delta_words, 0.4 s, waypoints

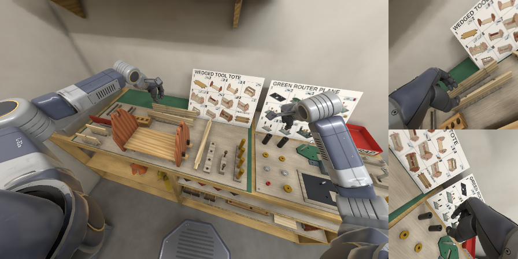R 398 412 391, 35 94 3, 11 -7 99, 11, tips 15 29 124, 15 66 125, 7 43 74, -10 40 66, -21 39 59. L -189 415 578, 2 100 6, -28 7 -96, 21, tips 15 -30 124, 23 -65 125, 6 -66 125, -10 -40 66, -21 -39 59. Base. Head 9 49. Camera 624, 0 75 66, 100 0 0

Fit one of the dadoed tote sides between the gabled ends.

R right 1 close 1t500500500i499500500m500500500l500500500 L right 35 down 92 away 16 tipaway 0 open 4t499503501i501499501m500500501r500500500l500500501 B500500500
